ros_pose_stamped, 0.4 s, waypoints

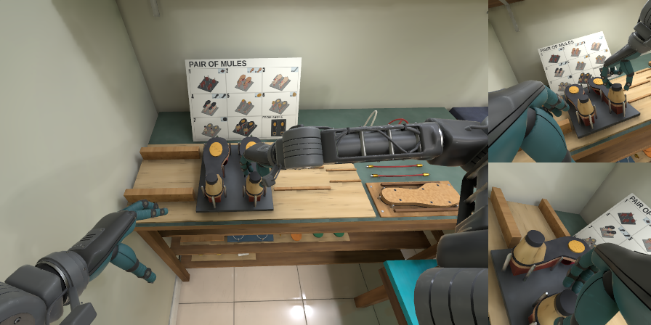R 443 -342 1020, 2 -1 -100, 99 -13 2, 42, tips 15 18 124, 24 75 125, 7 75 126, -10 40 66. L 437 -51 1107, -14 -39 -91, -70 69 -18, 96, tips 15 12 123, 21 -106 124, 4 -106 125, -13 -107 122. Head -46 50. Camera 213 -56 1521, 44 -46 -77, -72 -69 0
right_pose: {position: {x: 0.4426, y: -0.3421, z: 1.0202}, orientation: {x: 0.753, y: 0.658, z: 0.007, w: 0.010}}
right_gripper: {position: 0.0422}
right_thumb: {thumb_x: 0.0146, thumb_y: 0.0180, thumb_z: 0.1242}
right_index: {index_x: 0.0242, index_y: 0.0752, index_z: 0.1252}
right_middle: {middle_x: 0.0066, middle_y: 0.0752, middle_z: 0.1255}
right_ring: {ring_x: -0.0100, ring_y: 0.0404, ring_z: 0.0656}
left_pose: {position: {x: 0.4369, y: -0.0513, z: 1.1068}, orientation: {x: 0.358, y: -0.910, z: 0.157, w: 0.141}}
left_gripper: {position: 0.0960}
left_thumb: {thumb_x: 0.0150, thumb_y: 0.0120, thumb_z: 0.1231}
left_index: {index_x: 0.0211, index_y: -0.1057, index_z: 0.1242}
left_middle: {middle_x: 0.0040, middle_y: -0.1062, middle_z: 0.1253}
left_ring: {ring_x: -0.0125, ring_y: -0.1069, ring_z: 0.1215}
head: {pan: -0.810, tilt: 0.877}

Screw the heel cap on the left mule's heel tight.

right_pose: {position: {x: 0.4419, y: -0.3446, z: 1.0206}, orientation: {x: 0.499, y: 0.866, z: 0.015, w: 0.005}}
right_thumb: {thumb_x: 0.0148, thumb_y: 0.0178, thumb_z: 0.1242}
right_middle: {middle_x: 0.0066, middle_y: 0.0751, middle_z: 0.1256}
right_ring: {ring_x: -0.0100, ring_y: 0.0404, ring_z: 0.0658}
left_pose: {position: {x: 0.4373, y: -0.0513, z: 1.1069}, orientation: {x: 0.358, y: -0.910, z: 0.157, w: 0.141}}
head: {pan: -0.808, tilt: 0.878}
